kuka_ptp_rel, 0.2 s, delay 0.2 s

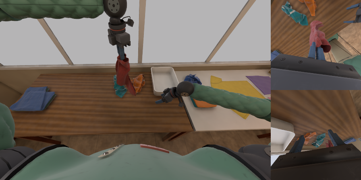R joints 40 68 -65 140 59 -58 19, 500 -187 215, 23 46 -86, -78 61 12, 81. L joints 110 41 -94 126 107 -89 34, 570 72 522, 0 0 -100, -77 -63 0, 4. Torso joints 843. Base. Head 0 52. Camera 137 -2 794, 61 0 -79, 0 -100 0

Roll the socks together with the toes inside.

L: GRIP(2.2)
